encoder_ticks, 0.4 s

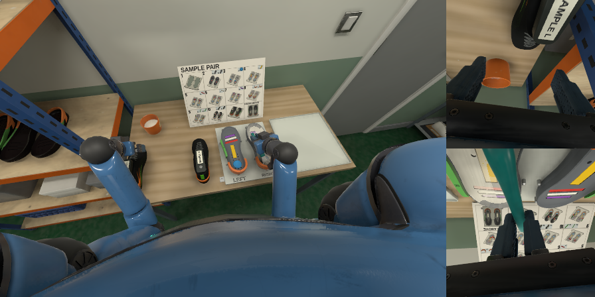R joints 10 -15 141 15 -78 -23, 463 -226 104, 75 12 -65, -24 96 -10, 15. L joints 13 5 139 0 -112 -14, 472 308 144, 51 12 -85, -3 99 13, 94. Torso joints 643. Base. Head -10 60. Camera 95 -12 702, 49 -9 -87, -18 -98 0
2160,1873,3649,2215,1159,1782,15,2199,2107,3627,2047,770,1891,94,643,0,0,2048,1932,2732

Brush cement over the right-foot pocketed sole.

2229,1872,3646,2388,1092,1566,0,2199,2107,3628,2047,770,1891,94,643,0,0,2048,1931,2731
